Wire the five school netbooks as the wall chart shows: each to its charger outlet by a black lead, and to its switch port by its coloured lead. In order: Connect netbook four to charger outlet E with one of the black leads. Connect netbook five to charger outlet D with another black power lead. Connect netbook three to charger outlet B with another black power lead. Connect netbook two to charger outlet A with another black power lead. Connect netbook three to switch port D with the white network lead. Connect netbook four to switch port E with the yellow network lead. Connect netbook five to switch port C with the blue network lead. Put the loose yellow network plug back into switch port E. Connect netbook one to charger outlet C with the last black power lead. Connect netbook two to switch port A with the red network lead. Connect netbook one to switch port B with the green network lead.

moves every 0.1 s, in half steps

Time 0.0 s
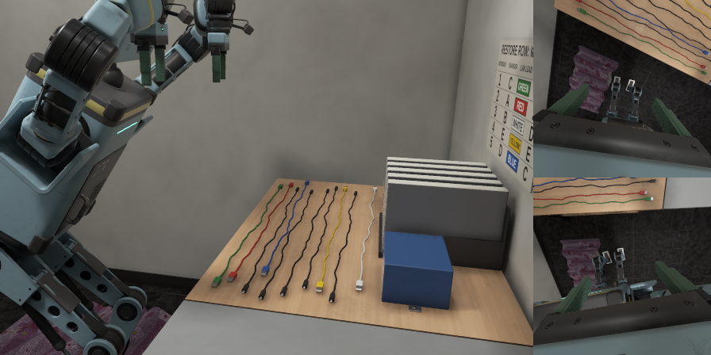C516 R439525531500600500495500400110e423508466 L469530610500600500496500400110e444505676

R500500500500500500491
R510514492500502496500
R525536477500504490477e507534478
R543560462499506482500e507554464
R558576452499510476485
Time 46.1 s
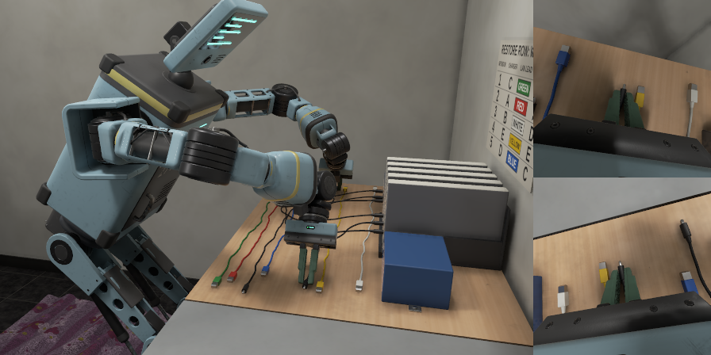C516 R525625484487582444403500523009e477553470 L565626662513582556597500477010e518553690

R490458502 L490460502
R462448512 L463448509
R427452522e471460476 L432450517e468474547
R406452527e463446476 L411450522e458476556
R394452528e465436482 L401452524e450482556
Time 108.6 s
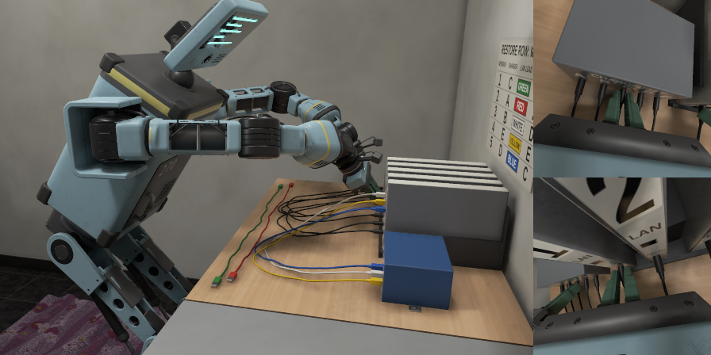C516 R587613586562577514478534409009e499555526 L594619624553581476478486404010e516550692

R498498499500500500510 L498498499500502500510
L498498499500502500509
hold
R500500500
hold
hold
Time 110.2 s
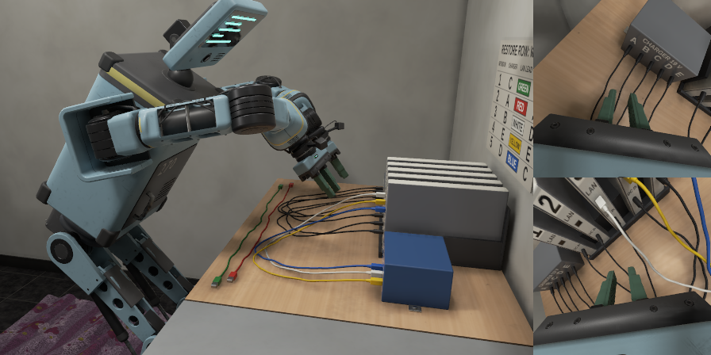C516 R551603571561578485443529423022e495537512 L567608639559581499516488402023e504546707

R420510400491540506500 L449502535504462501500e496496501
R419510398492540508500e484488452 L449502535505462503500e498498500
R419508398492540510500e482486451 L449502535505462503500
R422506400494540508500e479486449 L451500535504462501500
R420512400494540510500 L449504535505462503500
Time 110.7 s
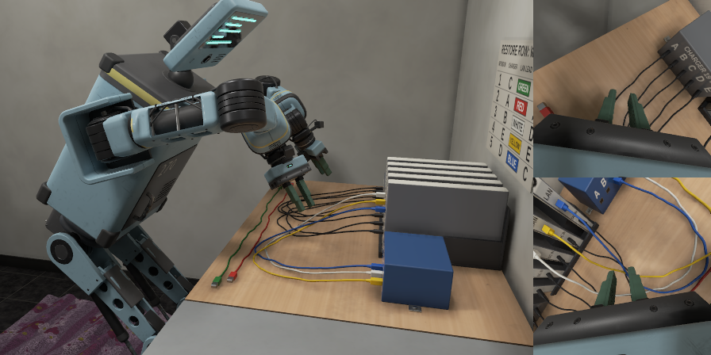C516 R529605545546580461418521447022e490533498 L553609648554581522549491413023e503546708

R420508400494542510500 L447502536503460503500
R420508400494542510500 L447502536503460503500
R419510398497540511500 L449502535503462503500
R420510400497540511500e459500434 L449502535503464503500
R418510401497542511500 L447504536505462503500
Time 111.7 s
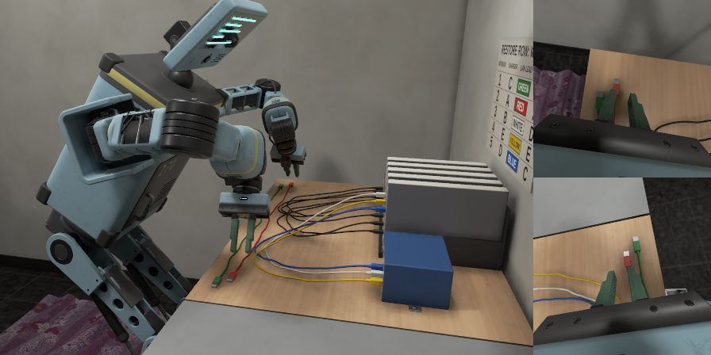C516 R489616498490582443402502519022e469539465 L526616666518582555595499469023e503549709

R477524481501520506500 L484524510500480502500
R493508496500506502500
hold
hold
hold
R497518486 L503518512500498500500
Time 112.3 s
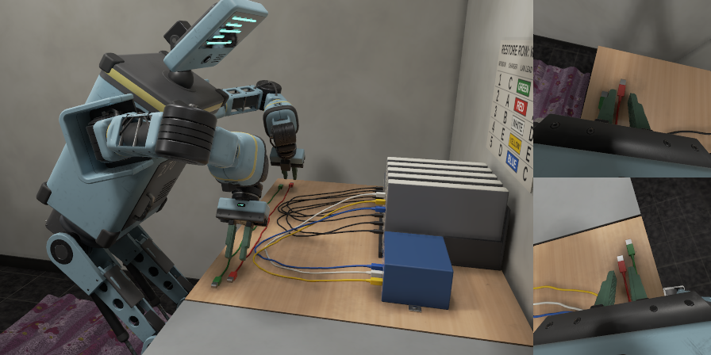C516 R487618497486582444403500525022e468542463 L525618667515582556597500475023e503551709

R495536472 L506534523500496500500
R497540478 L503540520
R498532490500500500500 L502534508500498500500
R500518498 L500520502
hold
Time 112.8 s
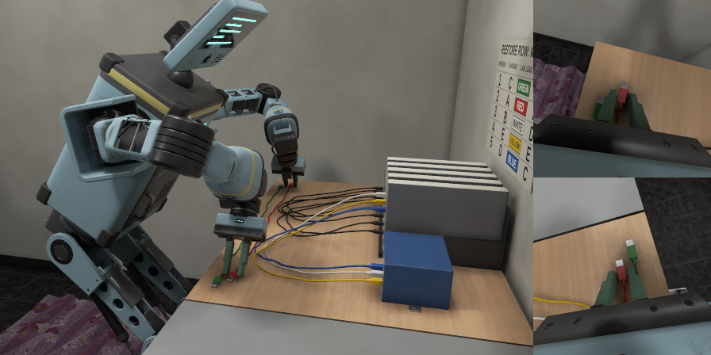C516 R486626493485582444403500525022e466546461 L526626670513582556597500477023e503554710

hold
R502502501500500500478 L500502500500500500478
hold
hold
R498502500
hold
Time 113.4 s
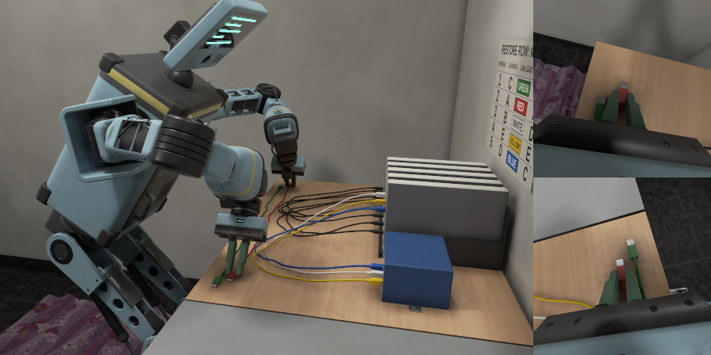C516 R486626493486582444403500525013e466546461 L526626670513582556597500477013e503554710

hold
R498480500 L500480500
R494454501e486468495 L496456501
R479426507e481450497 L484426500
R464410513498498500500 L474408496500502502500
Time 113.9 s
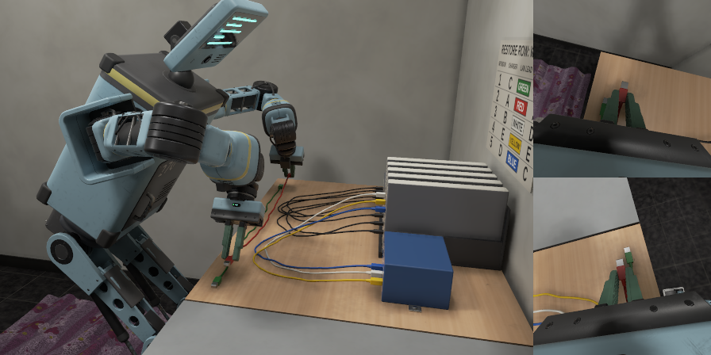C516 R483614494486582444403500525014e464540460 L524614670514582556597499477013e500552712

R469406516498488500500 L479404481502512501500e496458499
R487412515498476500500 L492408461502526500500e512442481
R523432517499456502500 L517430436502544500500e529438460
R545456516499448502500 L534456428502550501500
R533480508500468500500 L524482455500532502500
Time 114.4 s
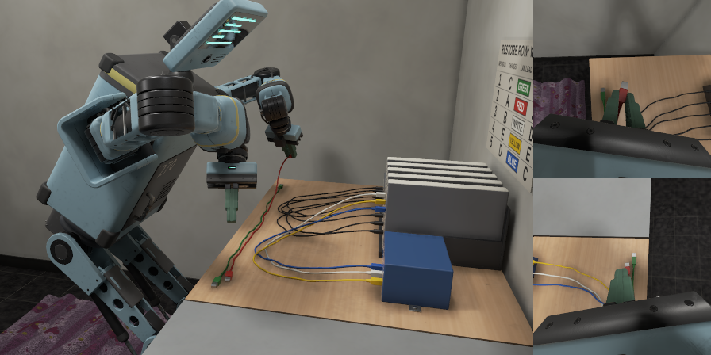C516 R486596499504581442400500493000e460529461 L526596656530581550585500447013e504538706

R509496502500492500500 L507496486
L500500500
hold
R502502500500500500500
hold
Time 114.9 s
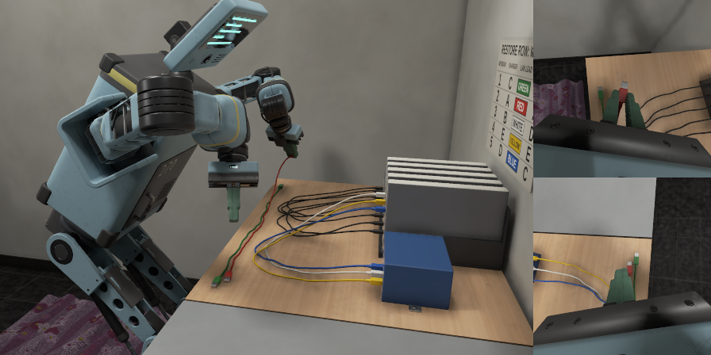C516 R486596499504581442400500492000e460529461 L526596656531582549584500446013e505538705

R500500500
R500504500500500500510
R498522499500506500508
R495546495500512500515
R492570494502516500500
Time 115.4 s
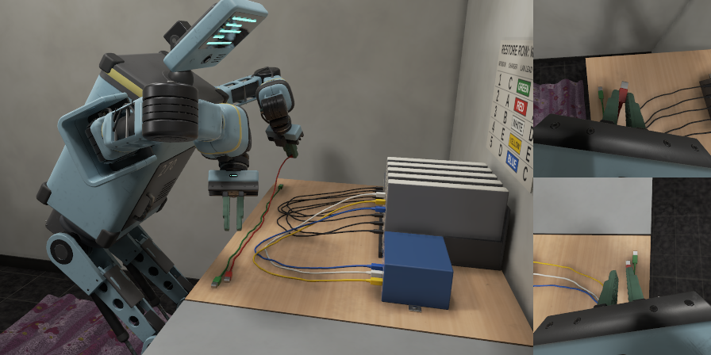C516 R486603498501581442400500498017e461532461 L526596656531582549584500447013e504538705

R490584494502520500507
R490576494500518500500e521542503
R493556496500514500500e516528506
R498530499
hold
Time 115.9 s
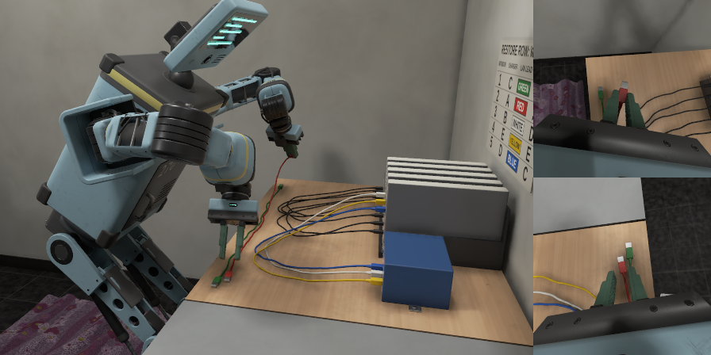C516 R484618497494582442401500510023e466541462 L526596656531582549584500447013e504538705

hold
hold
hold
R501518487
R504536474
R507540478
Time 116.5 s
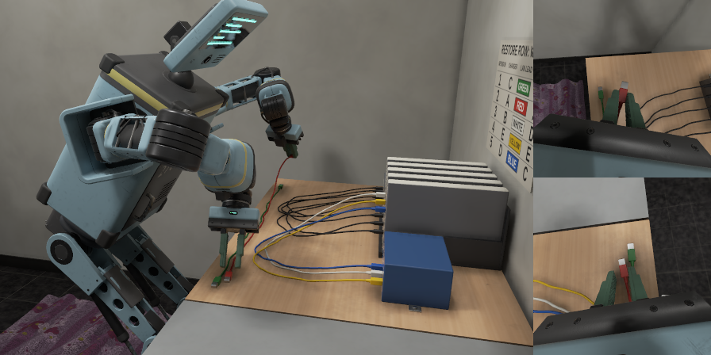C516 R485622493494582443401500510023e465544460 L526596656531582549584500446013e504538705

R508532492
R506518501
hold
R502506501501498498477
hold
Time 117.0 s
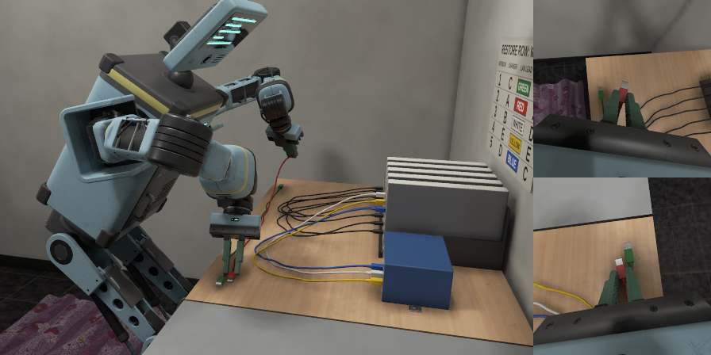C516 R485625493494581442400499509013e465546460 L526596656531582549584500447013e504538705

R504506499501500498500
hold
hold
hold
R504484499 L505500488500504500500
R504460501501498498500 L512500474500512500500
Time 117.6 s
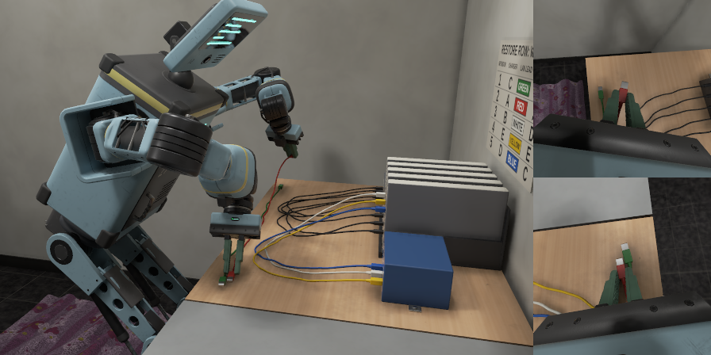C516 R486624493494582442400500510013e465545460 L526596655531582549584500446013e505538704

R502436501500490500500 L524498447500526500500
R503420503498480500500e479448497 L535498417500538500500
R516418506498466500500e477444499 L545498396500548500500
R536426512498456500500e482454500 L547498390500552500500
R556438517500444500500e482464500 L547498390498552499500
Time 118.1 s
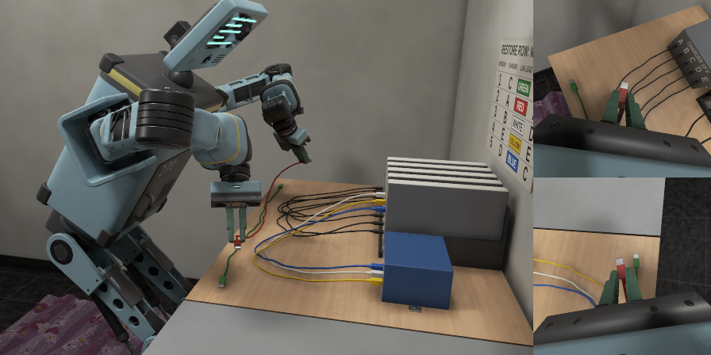C516 R490604495509581443401500485013e459533459 L536596633546581535559501420013e515534689

R571450522500436500500e484470500 L544498396498548499500
R580460524500432500500e485480499 L540498404500546500500
R587470526500432498500e486490495 L539498406500544500500
R596486530500432498500e495500495 L540498404498544500500
R601506535500434500500e508510500 L542498403498546500500
